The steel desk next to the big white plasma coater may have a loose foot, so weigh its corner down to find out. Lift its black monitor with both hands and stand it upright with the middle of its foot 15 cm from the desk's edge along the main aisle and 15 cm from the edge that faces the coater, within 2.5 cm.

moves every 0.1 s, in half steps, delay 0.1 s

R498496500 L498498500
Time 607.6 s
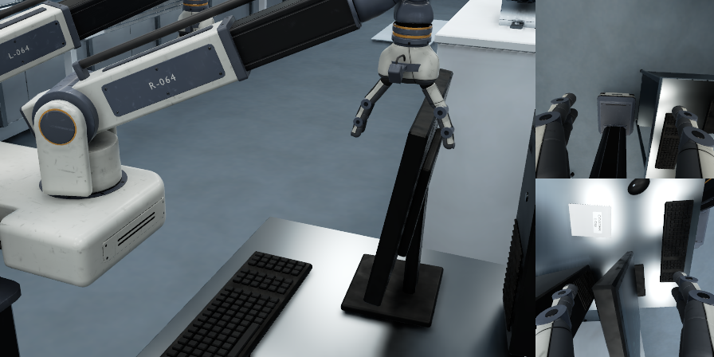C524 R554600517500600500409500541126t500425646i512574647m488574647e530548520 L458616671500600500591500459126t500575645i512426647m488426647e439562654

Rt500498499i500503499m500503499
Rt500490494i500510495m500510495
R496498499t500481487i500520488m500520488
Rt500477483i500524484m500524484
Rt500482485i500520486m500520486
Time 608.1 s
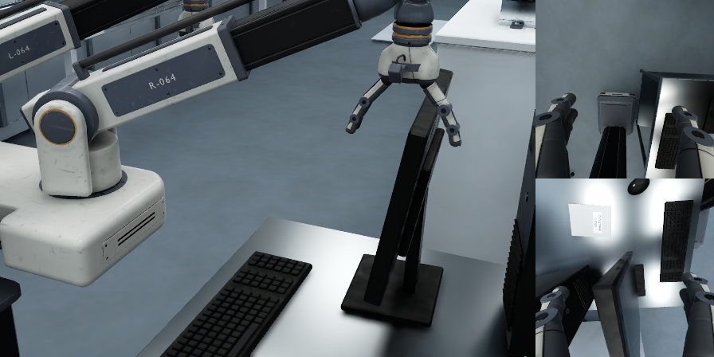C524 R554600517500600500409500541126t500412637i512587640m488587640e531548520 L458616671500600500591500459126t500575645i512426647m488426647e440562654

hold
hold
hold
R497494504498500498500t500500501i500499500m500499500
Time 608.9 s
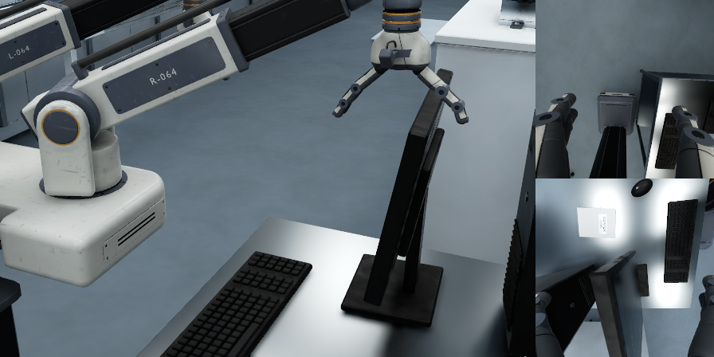C524 R552595522508599492410510542126t500402629i512599631m488599631e526546526 L458616671500600500591500459126t500575645i512426647m488426647e440562654

R434458603478508477500t500500501i500499500m500499500
R427486605483508484500t500505504i500499501m500499501
R430522602489506496500t500512507i500493504m500493504
R435550597491504506500t500498499i500500499m500500499
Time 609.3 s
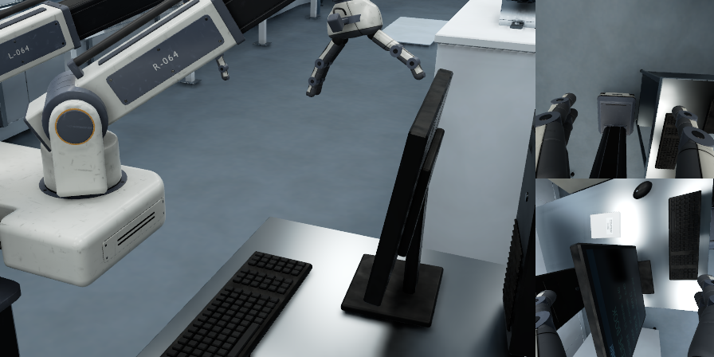C524 R539589543521595476415529543126t500406632i512596633m488596633e507542550 L458616671500600500591500459126t500575645i512426647m488426647e440562654

R443576586493502513500
R451590578494500517500t500492495
R457600571494500519500
R462606564494500521500
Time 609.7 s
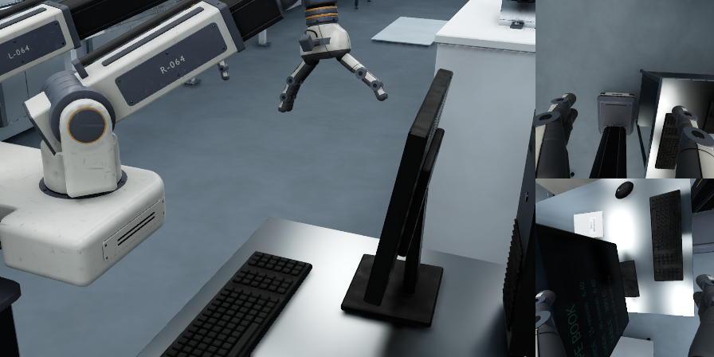C524 R528605560512595471413524543126t500403631i512595633m488595633e500555567 L458616671500600500591500459126t500575645i512426647m488426647e440562654

R466610556494500521500
R469612553494500519500
R470616547494500519500
R469618542494500517500
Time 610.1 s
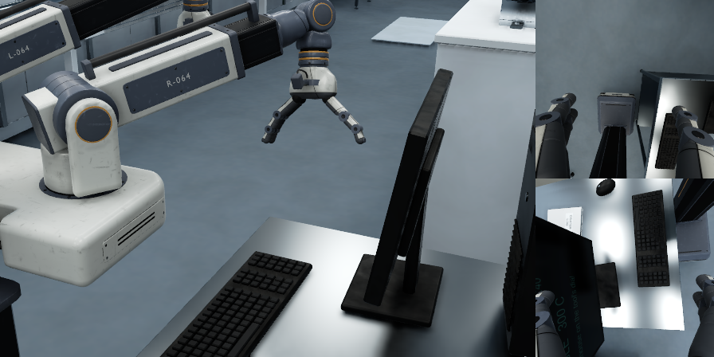C524 R521629572498594465410514542126t500403630i512595633m488595633e501574580 L458616671500600500591500459126t500575645i512426647m488426647e440562654

R469618539495500515500
R470620535493500515500
R472622529493500515500
R470622524495500513500
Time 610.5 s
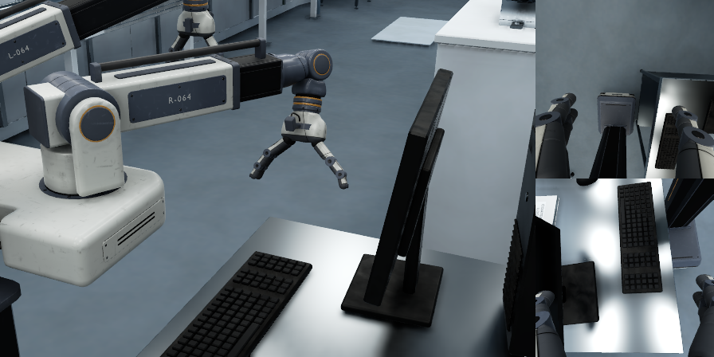C524 R515655580487591460409506542126t500403630i512595633m488595633e502595590 L458616671500600500591500459126t500575645i512426647m488426647e440562654

R468622518496500509500
R469618514494498507500
R474598509494498507500
R481570504497500505500
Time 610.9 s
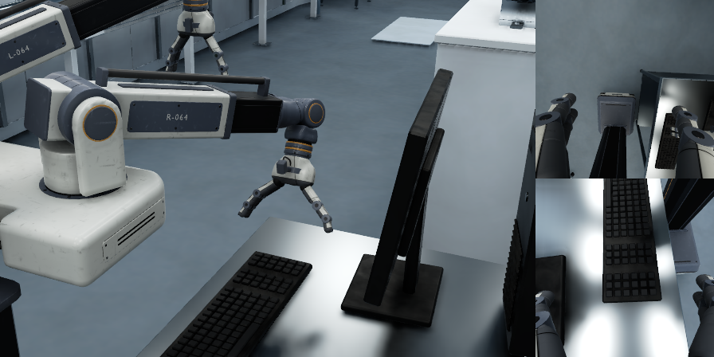C524 R509680584481587455409501541126t500403630i512595633m488595633e501618596 L458616671500600500591500459126t500575645i512426647m488426647e440562654

R488536500
hold
hold
hold
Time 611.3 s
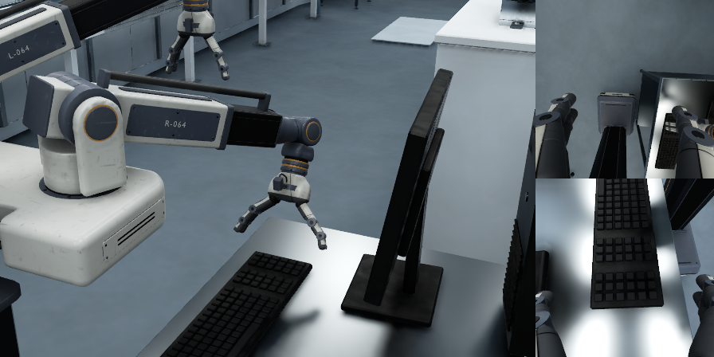C524 R507688584479587455409500541126t500403630i512595633m488595633e500627597 L458616671500600500591500459126t500575645i512426647m488426647e440562654

hold
hold
R498494498
hold
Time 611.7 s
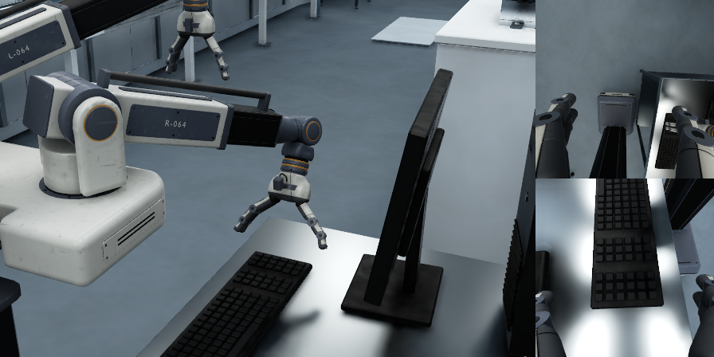C524 R507687584479587455409500541126t500403630i512595633m488595633e500627597 L458616671500600500591500459126t500575645i512426647m488426647e440562654

hold
R498496500
hold
R498500498t500505504i500495503m500495503
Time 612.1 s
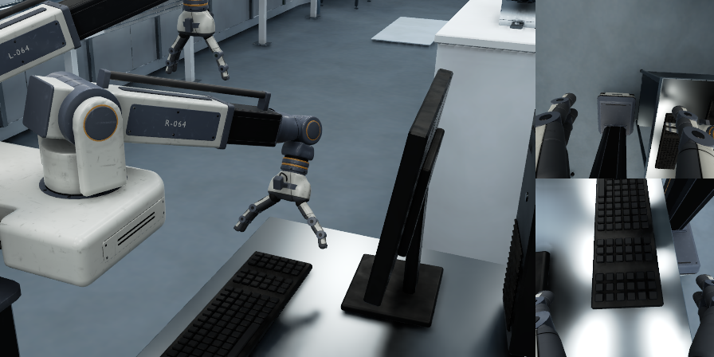C524 R507687584479587455409500541126t500403630i512595633m488595633e500626597 L458616671500600500591500459126t500575645i512426647m488426647e440562654

R494518491t500506505
R490536481t500506505i500495504m500495504
R488544477t500506504i500495504m500495504
R488542477t500506504i500495504m500495504
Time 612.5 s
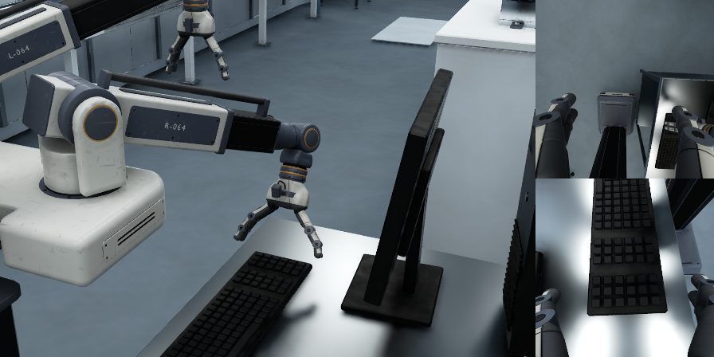C524 R506692582479587455409500541126t500409635i512590636m488590636e500629596 L458616671500600500591500459126t500575645i512426647m488426647e440562654

R492530482t500505504i500493504m500493504
R492518488t500504503i500494504m500494504
R495510493t500504503i500494504m500494504
R497506495t500505503
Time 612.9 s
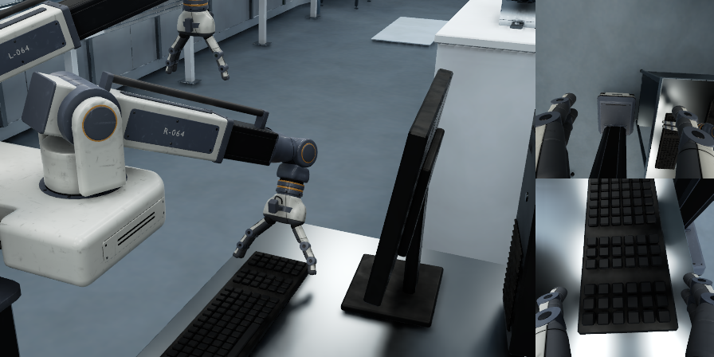C524 R504698579479587455409500541126t500414639i512583641m488583641e498635593 L458616671500600500591500459126t500575645i512426647m488426647e440562654

R499502496t500505503i500495503m500495503
Rt500504503i500494503m500494503
R498498498t500504502i500494503m500497501
Rt500504502i500495502m500499500
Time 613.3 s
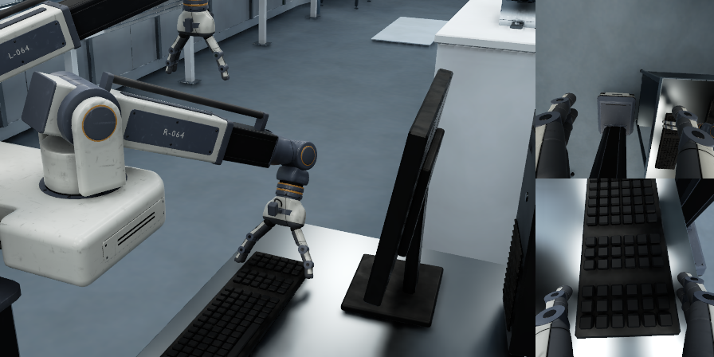C524 R504699578479587455409500541126t500420643i512577645m488579644e498636592 L458616671500600500591500459126t500575645i512426647m488426647e440562654

Rt500504502i500496501m500501499
Rt500501500i500499500m500499500
Rt500505502i500496502m500495502
R498498500t500510504i500491504m500491504
Rt500512504i500489504m500490504
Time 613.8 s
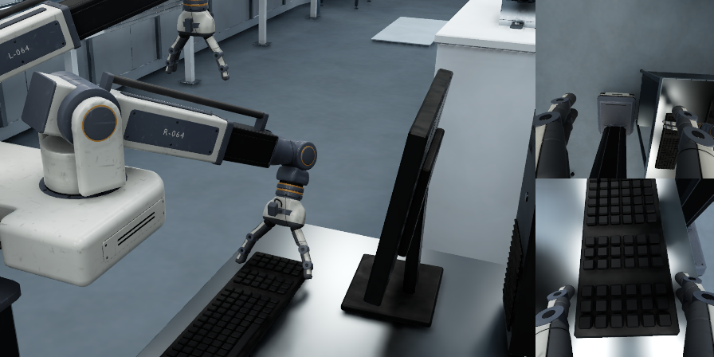C524 R504699578479587455409500541126t500422644i512576645m488578644e498636592 L458616671500600500591500459126t500575645i512426647m488426647e440562654

Rt500514505i500488504m500489504
R496498499t500515505i500488504m500489504
R487498501500494500500t500514505
R477500503500490500500
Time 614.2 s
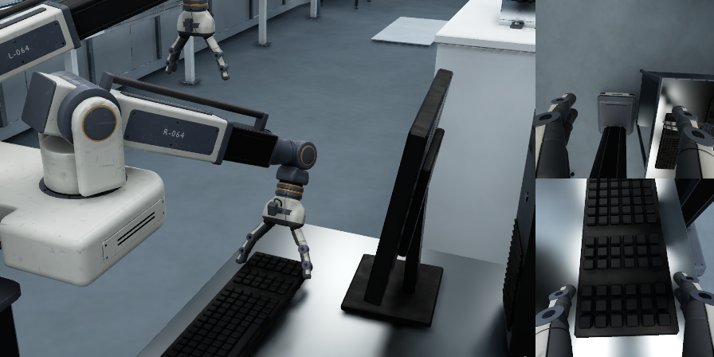C524 R504699578479587455409500541126t500423644i512574646m488576645e498636592 L458616671500600500591500459126t500575645i512426647m488426647e440562654

R462500506500482498500
R450500506500476498500
R443500507500472500500
R442500504500472500500
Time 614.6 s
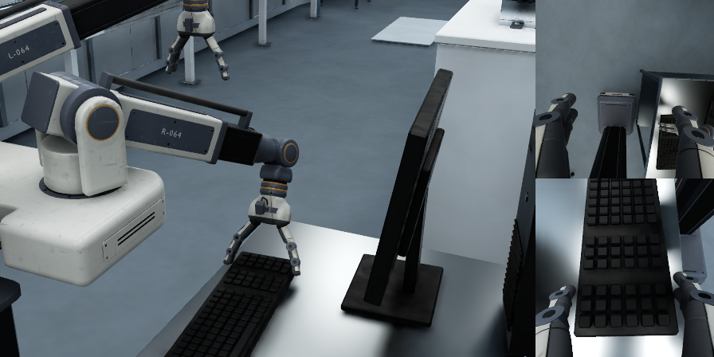C524 R496699579485587453404500529126t500423644i512574646m488576645e489636593 L458616671500600500591500459126t500575645i512426647m488426647e440562654

R442500502500472500500
R442500502500470500500
R443500500500470500500
R443500498500470498500
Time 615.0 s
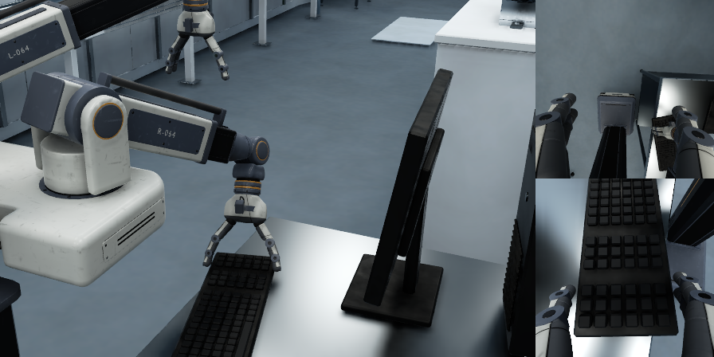C524 R485699580494587450401500512126t500423644i512574646m488576645e476635594 L458616671500600500591500459126t500575645i512426647m488426647e440562654

R451500498500476498500
R464500497500482500500
R482500498500488500500
R492500498
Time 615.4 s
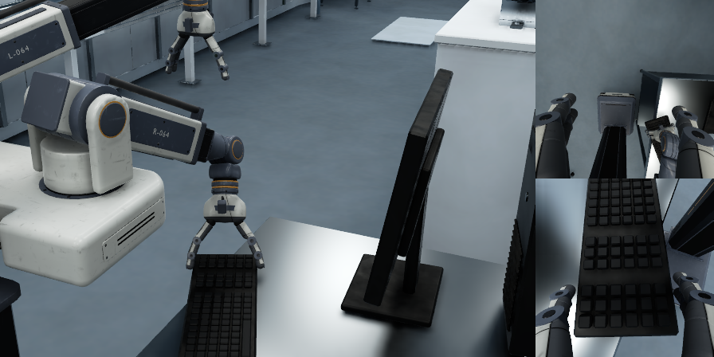C524 R477699580501587450400500498126t500423644i512574647m488576645e464634593 L458616671500600500591500459126t500575645i512426647m488426647e440562654

hold
hold
Rt500511504i500491503m500493503
R500498500t500504501i500497501m500498501
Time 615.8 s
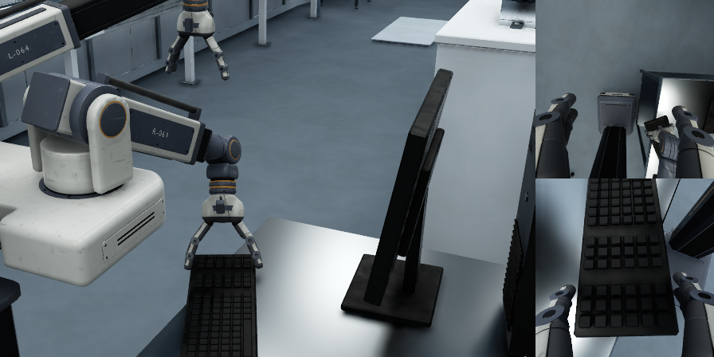C524 R477699580501586450400500497126t500423644i512574647m488576645e463634593 L458616671500600500591500459126t500575645i512426647m488426647e440562654

R500496502t500499500i500501500m500501500
R499492504t500498499i500502499m500502500
R498478510t500497498i500503498m500502499
R498464518t500496497i500504497m500503498
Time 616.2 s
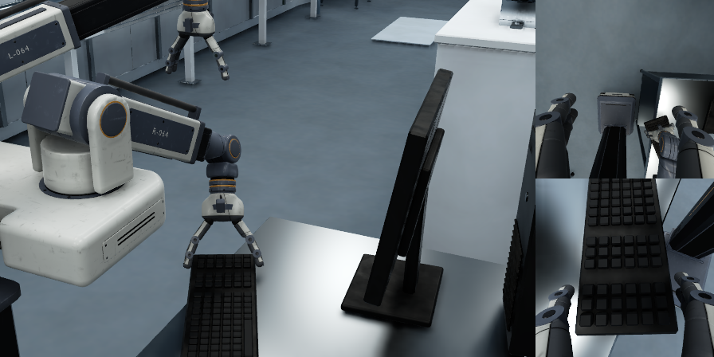C524 R477698581502587450400500496126t500421644i512575646m488579644e462634593 L458616671500600500591500459126t500575645i512426647m488426647e440562654

R497450526t500491494i500511494m500509494
R498446530m500508495
R498462520t500495497m500505497
Ri500502498m500501499
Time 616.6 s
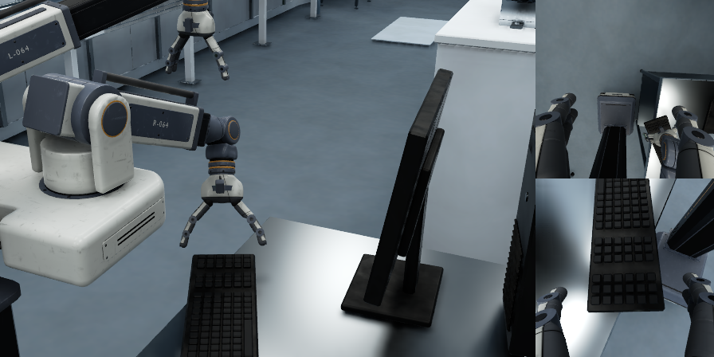C524 R477688587502587450400500496126t500413638i512585641m488586640e462627597 L458616671500600500591500459126t500575645i512426647m488426647e440562654

hold
hold
hold
Rt500501500
hold
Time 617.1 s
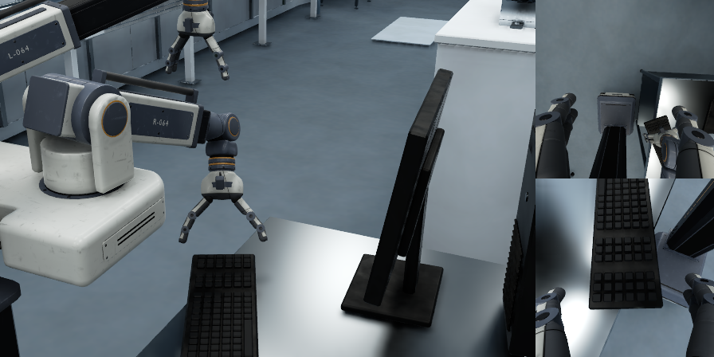C524 R477688587502587450400500496126t500412638i512586639m488586639e462626598 L458616671500600500591500459126t500575645i512426647m488426647e440562654

hold
hold
R507476495495492503500t500502502i500497503m500496503 L519508498503510486500t500496500i500504500m500504500
R517452489491482506500t500509506i500489507m500488507 L544520497509524469500t500488500i500512500m500512500
R537428481485474503500t500510507i500488507m500488507 L573536495515536450500t500488500i500512500m500512500
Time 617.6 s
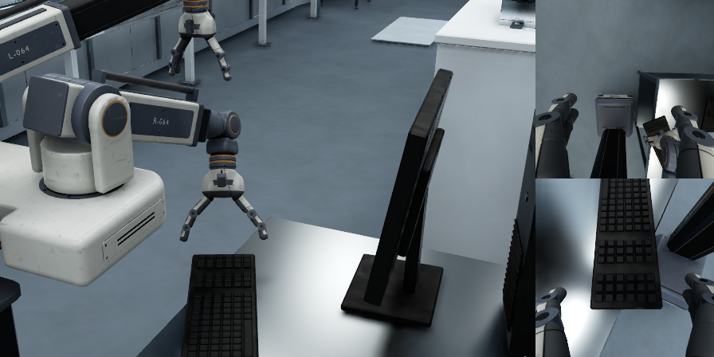C524 R478685586503585448400498492126t500414639i512585640m488584640e462625598 L461618671506600502589495455126t500573646i512429647m488429647e439562654

R555416473480468496500t500511506i500486505m500488505 L594544491519546437500i500506500m500506500
R574416470476466487500t500510503i500487502m500489502 L603548487525548428500t500495501i500504501m500504501
R584424471476464479500t500508501i500488501m500488501 L604546483530548425500t500503500i500502500m500502500
R594436473475462474500t500506500i500490500m500489500 L601544476534544423500t500500499
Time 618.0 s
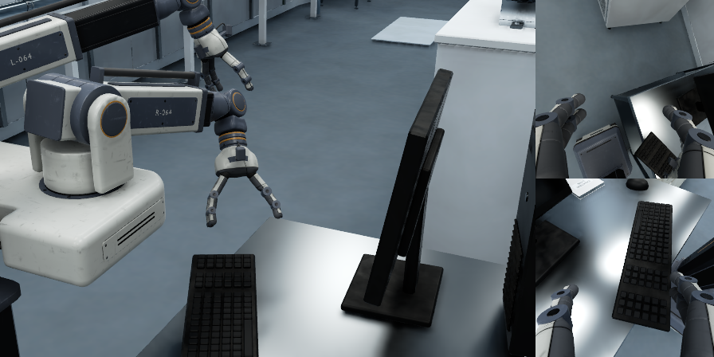C524 R491669581519577439404500471123t500428646i512567647m488569647e464616598 L481627669550586507562470427106t500562646i512439647m488439647e433575649

R599444474473460474500t500505500i500496500m500496500 L596540471538538424500t500499499i500499499m500499499
R601450476471460473500t500508500i500501500 L587536465541528429500t500488501i500508501m500508501
R601452478469460473500t500506502i500494501m500495501 L578532461544518436500t500498500i500501500m500501500
R602454480469460471500t500502500i500498500m500498500 L566528457542508445500t500493501i500506501m500506501
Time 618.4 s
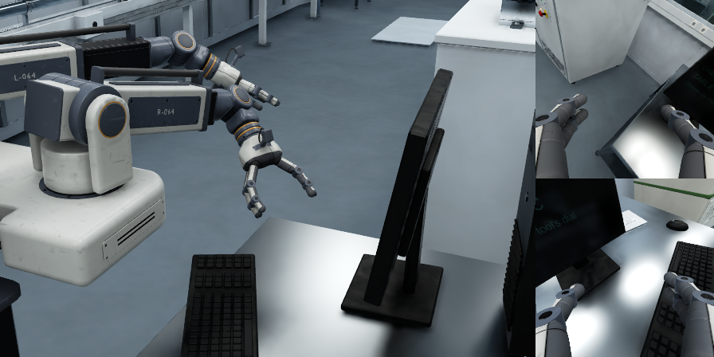C524 R512658575548559435417508445109t500436646i512562647m488562647e467615596 L502634663587549508525471408098t500557646i512443647m488443647e430600643

R606454481469460471500t500502499 L556524457540500455500t500504499i500497499m500497499
R606454481467460471500t500507500i500496500m500495500 L548522457536492467500
R603454485465460472500t500501499i500501499m500500499 L543518460532488476500
R586460489468464477500t500505500i500496500m500496500 L534514466524490485500
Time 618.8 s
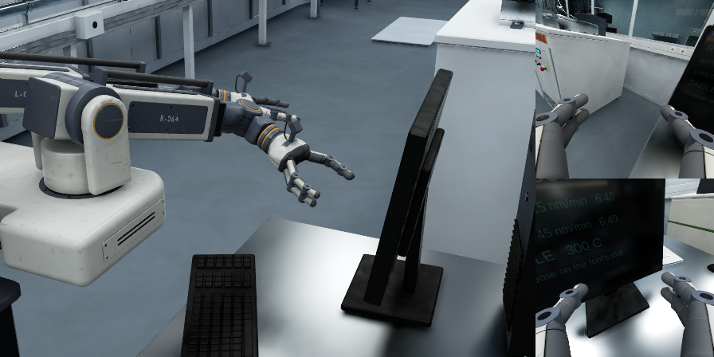C524 R534648572574534442436506423099t500441646i512557647m488557647e471619591 L514639655596520518521491403101t500559646i512442647m488442647e434620631

R563470493475472483500t500498499i500503499m500503499 L524510474516492491500
R534482495486482489500 L511504486509496496500
Ri500503500m500503500
R500496500
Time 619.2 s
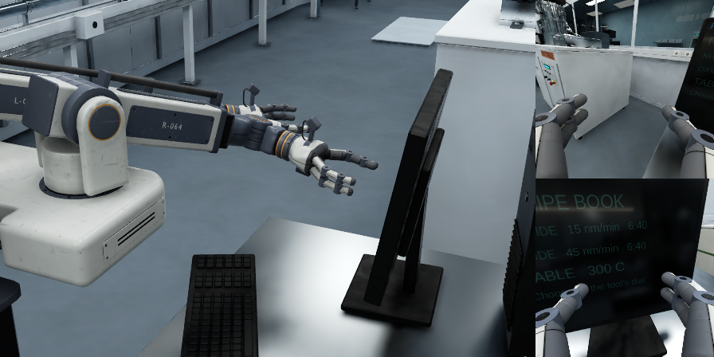C524 R546642570585517451450500413102t500440645i512559646m488559646e476623585 L518641651596512525525500403103t500560645i512441647m488441647e438627623

hold
L498496498
hold
L496494497
L496494497
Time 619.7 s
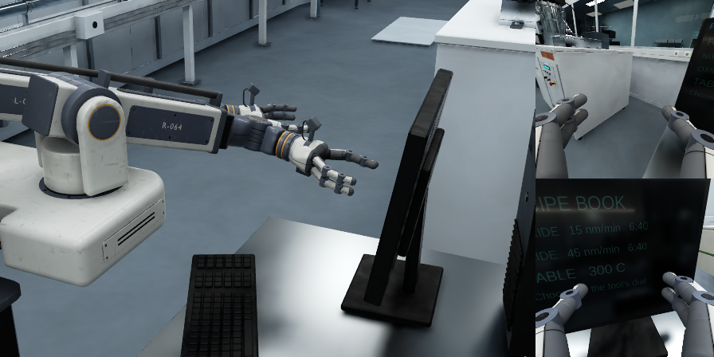C524 R546642570586517451451500413103t500440645i512560647m488560647e476623584 L518641651596512524525500403103t500560645i512441647m488441647e438627623

L496494497
hold
hold
hold
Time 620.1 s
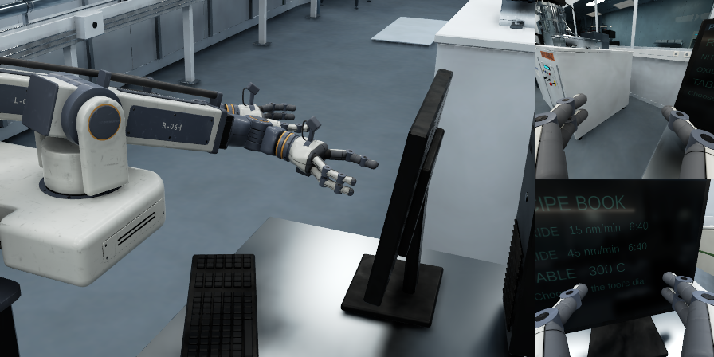C524 R546642570586517451451500413103t500439645i512560647m488560647e476623584 L518640650596512524525500403103t500560645i512441647m488441647e438627623

R498502498 L498500500
R498510498e500512500 L498510500e500512500
R498522500e500524500 L498522500e502526498
R498534500e500536502 L498534500e500536500
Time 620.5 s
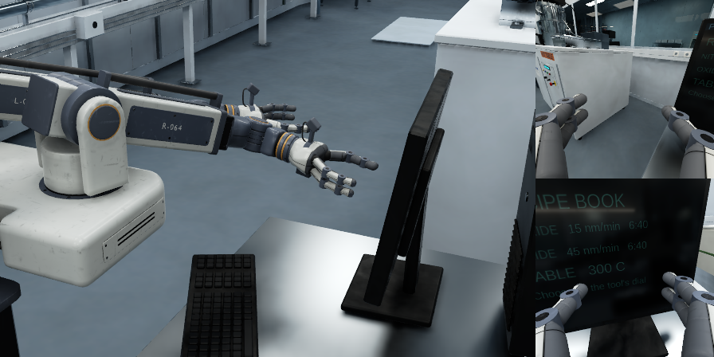C524 R546643570586517451451500413103t500439645i512560647m488560647e476624584 L518641650596512524525500403103t500560645i512441647m488441647e438628623

R498542500e500544502 L498542500e500544500
R498550500e502550500 L498550500e500552500
R498548500e502548502 L498548500e500550500
R498540500e500542500 L498542500e502544498
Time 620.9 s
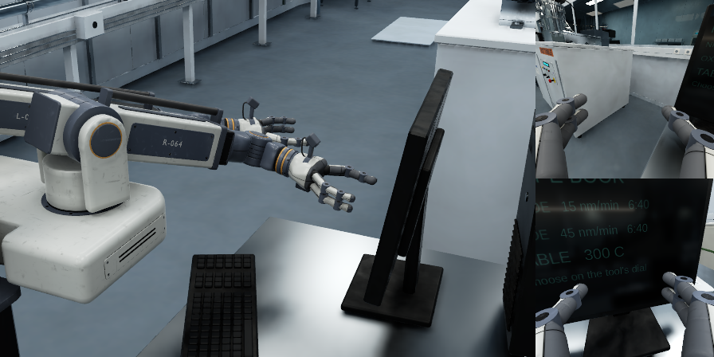C524 R546653570586517451451500413103t500439645i512560647m488560647e476633584 L518651650596512524525500403103t500560645i512441647m488441647e438637623

R498538500e500540500 L498538500e502542498
R498540500e502542500 L498540498e500542498
R498538500e500540500 L498538498e502540498
R498538500e500542500 L498540500e500542498
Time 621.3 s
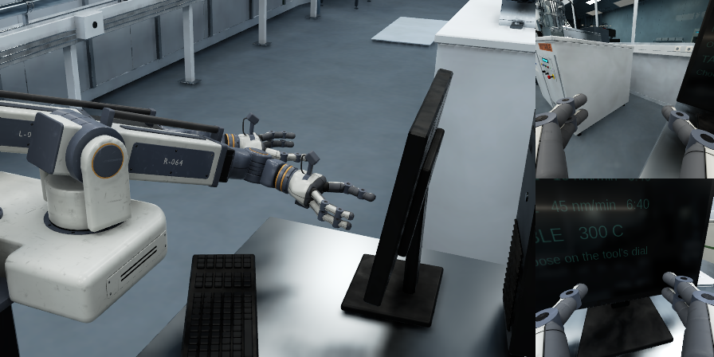C524 R546662570586517451451500413103t500439645i512560647m488560647e476642585 L518660650596512525525500403103t500560645i512441647m488441647e438646623

R498538500e500540500 L498538500e502542498
R498540498e502542500 L498540500e500542500
R498544498e502546500 L498542500e500544500
R498544500e502546500 L498542500e500546500
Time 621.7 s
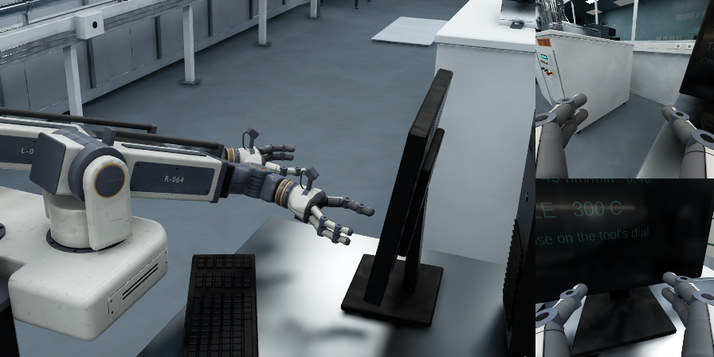C524 R546671570586517451451500413103t500439645i512560647m488560647e476651584 L518669650596512524525500403103t500560645i512441647m488441647e438655623

R500544500e502546502 L498542500e500546498
R498544500e502546500 L498544500e500548498
R498544500e500546500 L498546500e500548498
R498538500e500540500 L498538500e500540498
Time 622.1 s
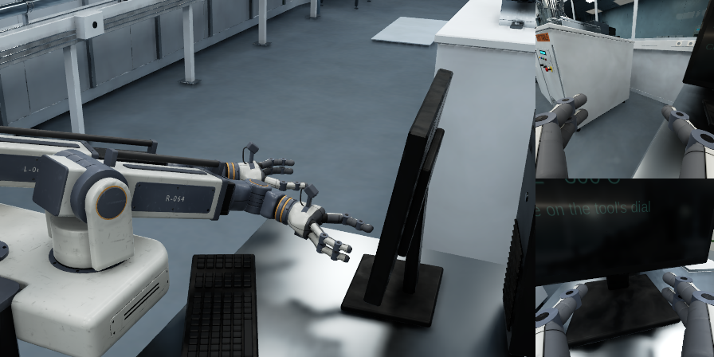C524 R546681570586517451451500413103t500439645i512560647m488560647e476661584 L518678650596512524525500403103t500560645i512441647m488441647e438664623

R498530500e502534500 L498530500e500534498
R498530500e500534500 L500530498e502534498
R498528500e500532500 L500528500e502534498
R498518500 L498518500
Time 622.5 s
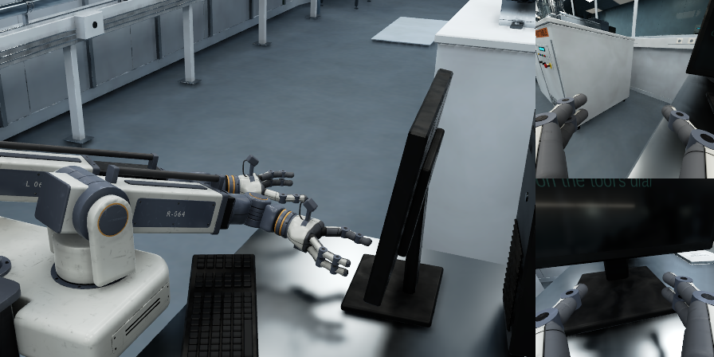C524 R546688570586517451451500413103t500439645i512560647m488560647e476669584 L518686650596512524525500403103t500560645i512441647m488441647e438672623

R498506498
L498498500
hold
hold
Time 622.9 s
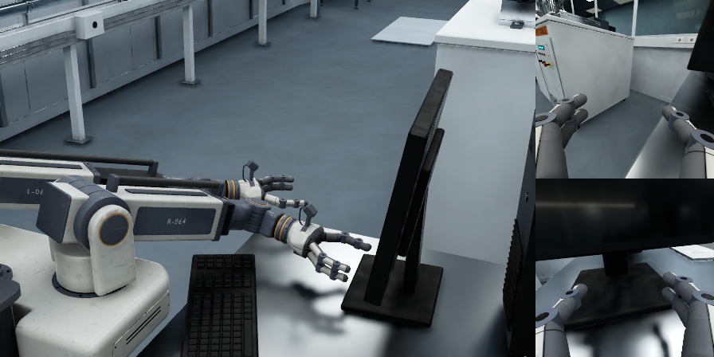C524 R546691570586517451451500413103t500439645i512560647m488560647e476671584 L518689650596512524525500403103t500560645i512441647m488441647e438675623

hold
R520500492500496500500t500506500i500496500m500496500
R544500485500492500500t500507500m500495500
R564502479500490500500i500495500m500495500
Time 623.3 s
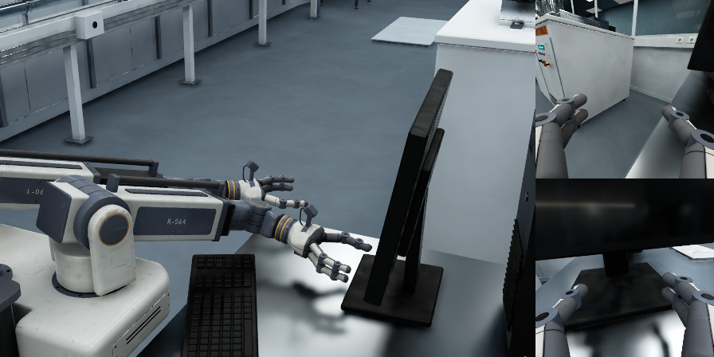C524 R547691570586517452452500412101t500441645i512559647m488559647e477672584 L518689651596512524525500403103t500560645i512441647m488441647e438675623

R572502476500488500500t500502500i500495500m500495500
R573502474500488500500i500495500m500495500
R568500475500488500500t500501500i500495500m500495500
R560500478500488500500t500502500i500495500m500495500
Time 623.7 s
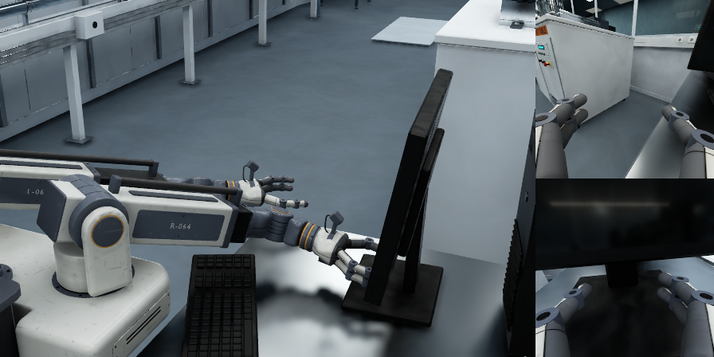C524 R562692565589517459458500409090t500446645i512553647m488553647e487673578 L518689650596512524525500403103t500560645i512441647m488441647e438675623

R549500480500490500500t500503500i500495500m500495500
R536498485t500504500i500495500m500495500
R527496489500496498500t500504500i500495500m500495500
R516496493t500504500i500495500m500495500
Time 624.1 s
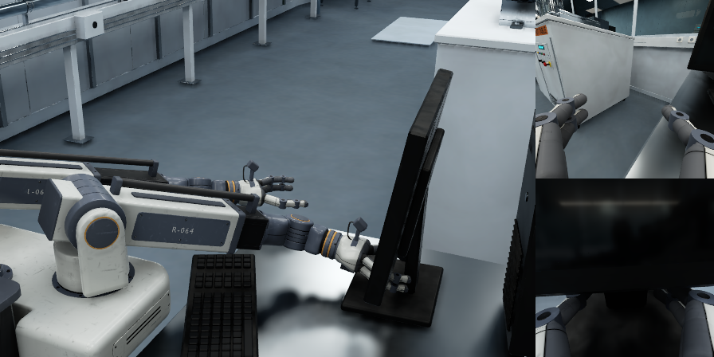C524 R573693561592518465464500407082t500449645i512547647m488547647e495673572 L518689650596512524525500403103t500560645i512441647m488441647e438675623

R507498497t500503500i500495500m500495500
R502498498t500503500i500495500m500495500
Rt500504500i500495500m500495500
Rt500504500i500495500m500495500
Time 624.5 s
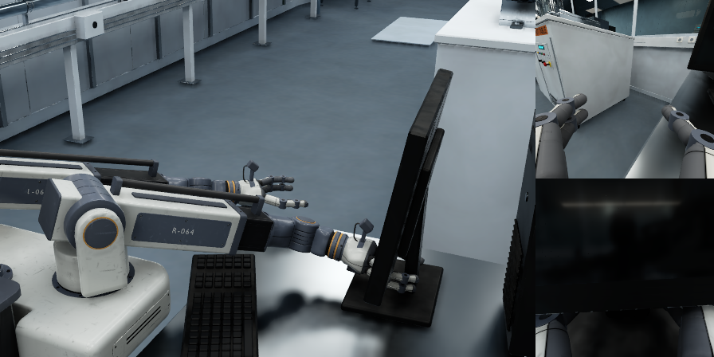C524 R575693560592517466465500406072t500453645i512542647m488541647e497674571 L518689650596512524525500403103t500560645i512441647m488441647e438675623

R500496500t500505500i500495500m500495500
Rt500505500i500495500m500495500
Rt500505500i500501500m500501500
Rt500505500i500501500m500501500
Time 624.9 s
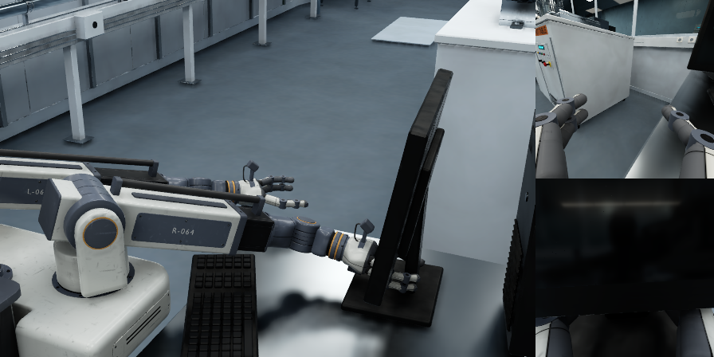C524 R576693560592517466465500406063t500458645i512538647m488538647e498674571 L518689650596512524525500403103t500560645i512441647m488441647e438675623

Rt500505500
Rt500505500
Rt500505500
Rt500505499i500495499m500495499
Rt500516497i500486498m500486498
Rt500526492i500478495m500477495
Rt500529491i500476495m500476495
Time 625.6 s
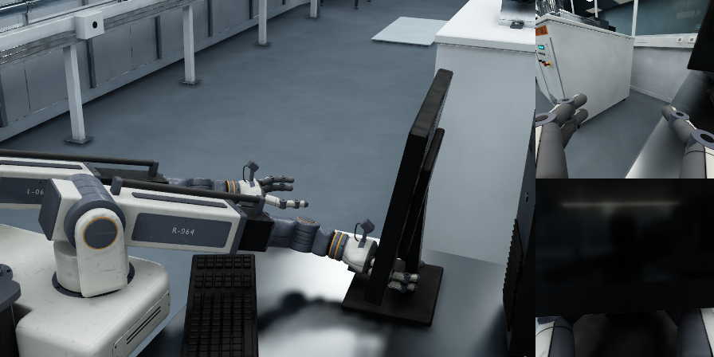C524 R576693560592517466465500406056t500465645i512538646m488538646e498673571 L518689650596512524525500403103t500560645i512441647m488441647e438675623

Rt500530490i500475495m500475495
hold
R492496498
R484496497500498500500
R473496492
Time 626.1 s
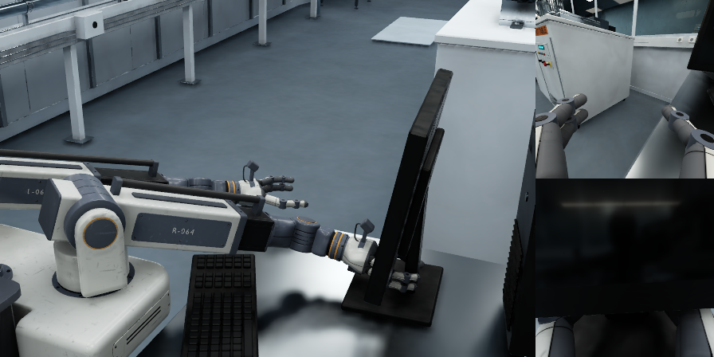C524 R575693560592517466465500406054t500465645i512536646m488536646e498673571 L518689650596512524525500403103t500560645i512441647m488441647e438675623

R460496488
R451496488
R453496488
R463496490
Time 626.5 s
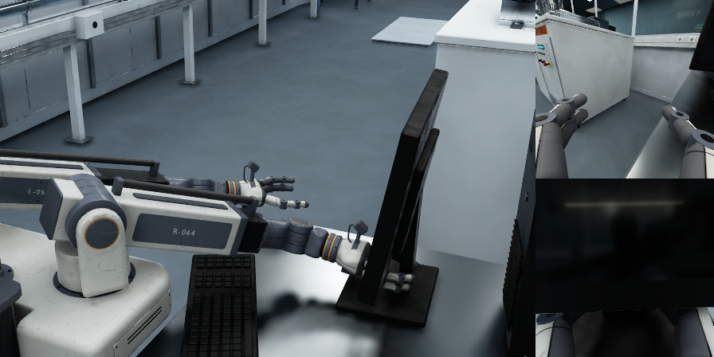C524 R571693559593517467466500406054t500462646i512533647m488533647e493673569 L518689651596512524525500403103t500560645i512441647m488441647e438675623

hold
R484496497500498500500
hold
hold
